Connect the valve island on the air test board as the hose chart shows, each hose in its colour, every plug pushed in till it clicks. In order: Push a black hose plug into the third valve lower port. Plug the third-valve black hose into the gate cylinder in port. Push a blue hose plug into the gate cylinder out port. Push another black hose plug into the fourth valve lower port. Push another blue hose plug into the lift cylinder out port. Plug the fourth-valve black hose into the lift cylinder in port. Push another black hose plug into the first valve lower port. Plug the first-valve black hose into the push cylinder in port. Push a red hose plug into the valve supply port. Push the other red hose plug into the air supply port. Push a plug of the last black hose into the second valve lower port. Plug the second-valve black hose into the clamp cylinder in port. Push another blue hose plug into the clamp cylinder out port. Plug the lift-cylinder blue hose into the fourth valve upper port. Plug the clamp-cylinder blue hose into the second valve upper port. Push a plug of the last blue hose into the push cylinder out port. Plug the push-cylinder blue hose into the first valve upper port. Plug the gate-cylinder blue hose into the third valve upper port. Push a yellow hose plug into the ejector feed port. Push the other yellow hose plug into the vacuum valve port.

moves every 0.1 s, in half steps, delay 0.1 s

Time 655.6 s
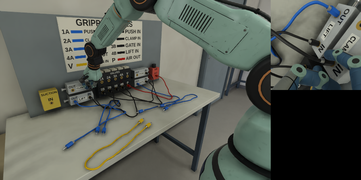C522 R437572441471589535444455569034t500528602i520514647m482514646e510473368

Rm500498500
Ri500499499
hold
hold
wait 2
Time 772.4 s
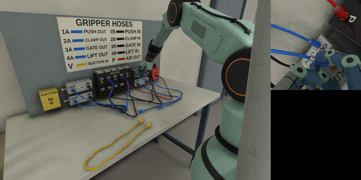C522 R511575504468589532436455562018t500528600i512502642m489503642e546481407

R497504505
R497502505
R499502504
R500500500
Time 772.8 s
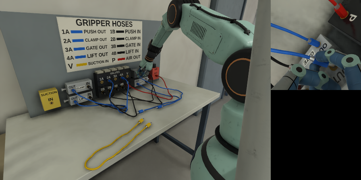C522 R511576504468589532436455562018t500528600i512501642m489503642e546482408

hold
hold
hold
hold
hold
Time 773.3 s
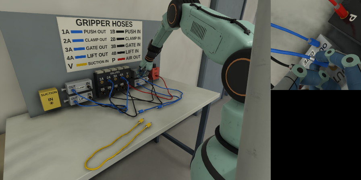C522 R511576504468589532436455562018t500528600i512501642m489503642e546482408

hold
R499500503500502500500
R497498503497504499500
R496494501496504495500
R494492500493508492500
R493490498491510490500
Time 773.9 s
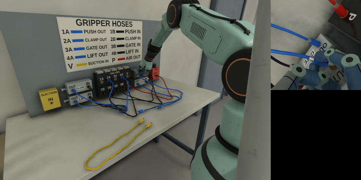C522 R511575504470590531437457564018t500528600i512500642m489503642e545482408

R495488497488510489500
R495486497488512489500
R493488498488510489500
R494488500489506491500
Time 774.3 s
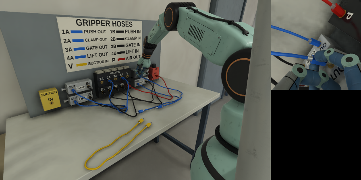C522 R510573504479594525440467573018t500528600i512499642m489502642e542485408

R496490501494504494500
hold
hold
hold
